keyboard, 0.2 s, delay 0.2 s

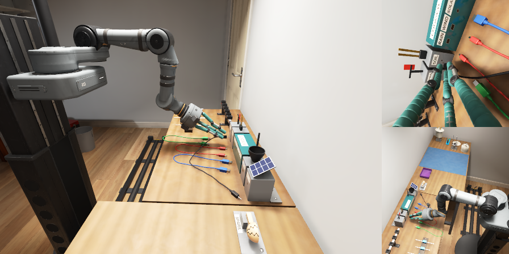R 141 392 757, 84 54 -4, -31 42 -86, 15. Base. Camera 457, 0 42 91, 100 1 0

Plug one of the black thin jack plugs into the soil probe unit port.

> d4 x15
